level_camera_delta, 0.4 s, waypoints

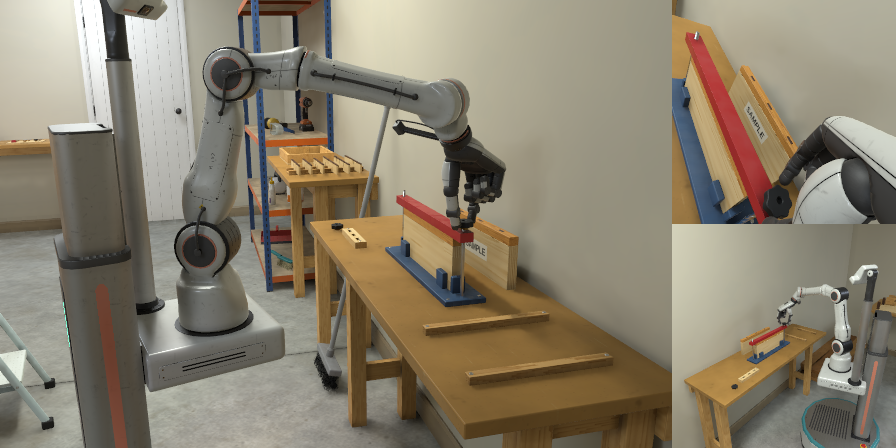R 278 312 1256, 0 100 0, 67 0 74, 28, tips 21 32 177, 21 100 178, 9 63 97, -14 59 85, -31 57 77. Base. Camera 511, -1 25 97, 100 2 0

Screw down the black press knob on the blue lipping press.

R499500471500500500499t500500500m499500504r500499507l500500504 B500500500
